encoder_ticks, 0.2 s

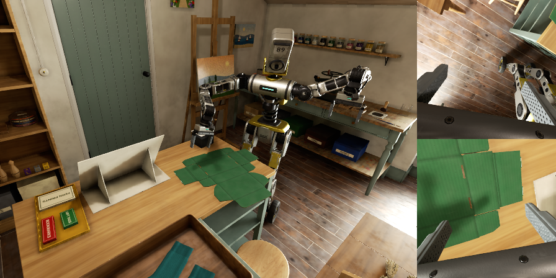R joints 82 29 -87 71 70 -74 -25, 610 -184 154, 31 -4 -95, 89 -35 30, 110. L joints 12 120 -1 97 121 -98 6, 321 466 404, 0 0 -100, 0 -100 0, 110. Torso joints 458. Base. Camera 1580 475 845, -74 -46 -48, -55 84 4
2979,2381,1053,2850,2841,1201,1758,110,2190,3417,2040,3157,3429,933,2119,110,458,0,0,2048

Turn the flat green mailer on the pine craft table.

2946,2408,1064,2808,2915,1150,1705,110,2189,3417,2041,3157,3429,933,2118,110,458,0,0,2048
